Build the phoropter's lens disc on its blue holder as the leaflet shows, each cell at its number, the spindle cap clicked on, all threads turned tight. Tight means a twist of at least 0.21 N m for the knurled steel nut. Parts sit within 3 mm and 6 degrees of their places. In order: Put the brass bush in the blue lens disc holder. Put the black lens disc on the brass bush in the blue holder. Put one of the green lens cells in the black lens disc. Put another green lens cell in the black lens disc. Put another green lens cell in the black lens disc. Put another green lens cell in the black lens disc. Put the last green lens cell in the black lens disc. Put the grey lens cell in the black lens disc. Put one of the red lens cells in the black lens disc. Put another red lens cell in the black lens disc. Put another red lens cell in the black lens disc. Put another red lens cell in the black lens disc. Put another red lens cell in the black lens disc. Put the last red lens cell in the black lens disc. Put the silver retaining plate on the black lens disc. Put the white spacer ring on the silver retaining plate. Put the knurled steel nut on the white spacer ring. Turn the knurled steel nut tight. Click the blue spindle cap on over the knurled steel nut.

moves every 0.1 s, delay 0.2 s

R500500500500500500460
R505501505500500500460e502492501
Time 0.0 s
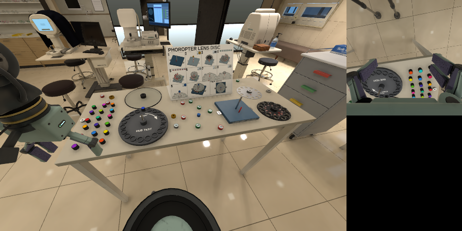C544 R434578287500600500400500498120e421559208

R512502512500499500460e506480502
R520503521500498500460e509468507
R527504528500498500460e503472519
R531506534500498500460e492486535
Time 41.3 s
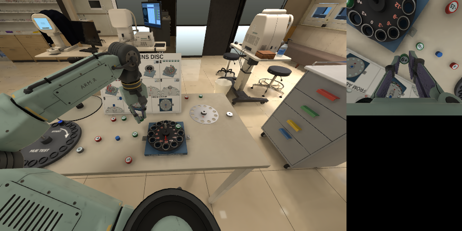C544 R467592340499600500419499441022e419551266

R549496495500505499500
R548498490500505499500
R547501483500506500500e510505527
R543503477500506500500e508508524
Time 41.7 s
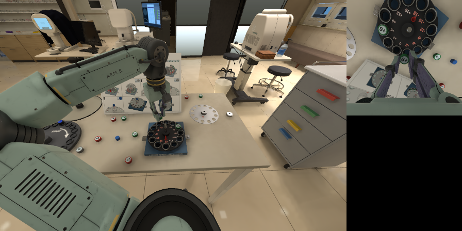C544 R489590339500600500415500448022e425545277

R532507473500505499500
R519510474499504499500
R510512482499503499500
R504512492499502500500
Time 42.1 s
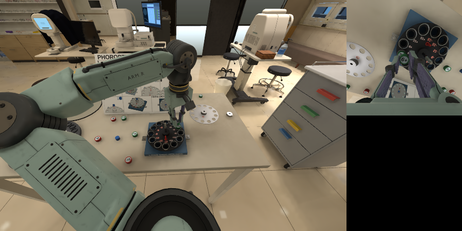C544 R506591330499600501411500455022e429546286

R501510498
R500507500
hold
R500502500
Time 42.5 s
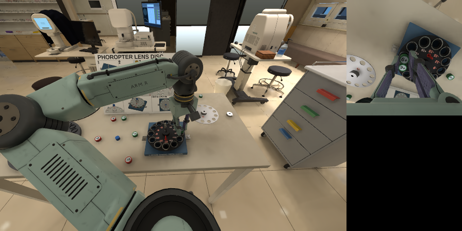C544 R509596325499600500409499458022e429547286

hold
hold
hold
R500501500
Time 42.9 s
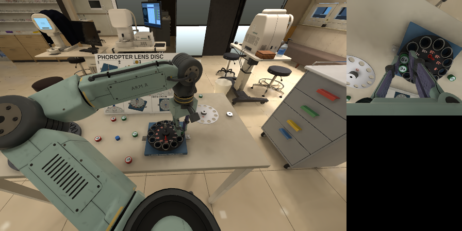C544 R509597325500600500409500458022e429548287

R500503500
R500504500
R500504500
hold
R500501500
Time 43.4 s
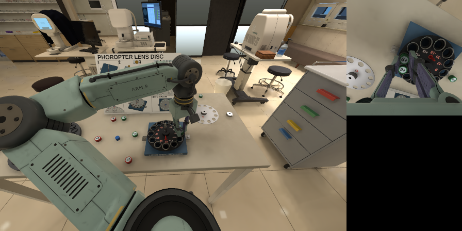C544 R509598325500600500409499458022e429548287

hold
hold
R500500500500500499513
hold
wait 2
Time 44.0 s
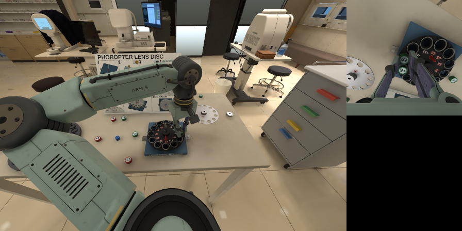C544 R509599325500600500409500458023e428549287

hold
hold
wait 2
R501490502
R504481507500501500500
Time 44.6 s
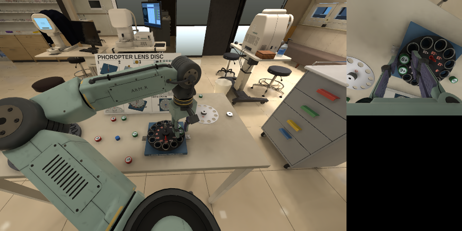C544 R509599325500600500409500458035e428549287

R514480518500502501500e517485515
R523484531500502501500e526487528
R529489539500502500500e530504542
R530494543501502500500e531510543
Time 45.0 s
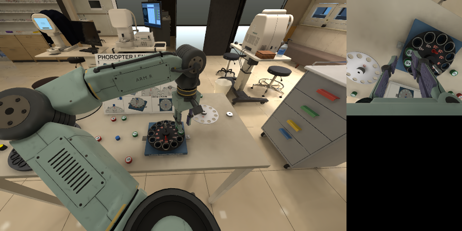C544 R514592331500600500409500459035e432546290

R529498546501502500500e534505538
R527499546501502500500e535501531
R526500547501502500500e536502528
R524502548501502500500e536504526
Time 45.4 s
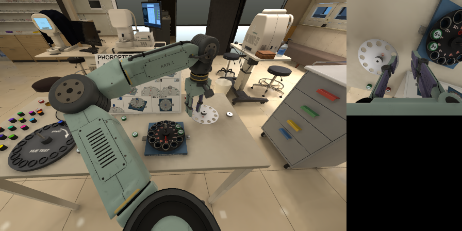C544 R526590349500600499407499462035e446547306

R523503550501503500500e537505525
R521505550e538506523
R519506552501502499500e539508521
R517508552502502499500e540510519
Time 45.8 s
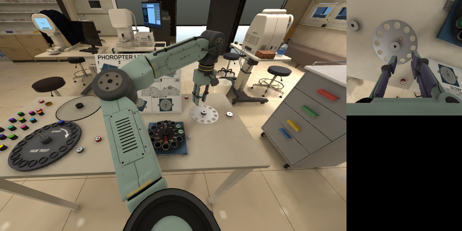C544 R536590369499600499406499466035e462549318

R514510551502502500500e543511517
R513512551502502500500e546508514
R510513544501502500500e543508510
R507514536502502500500
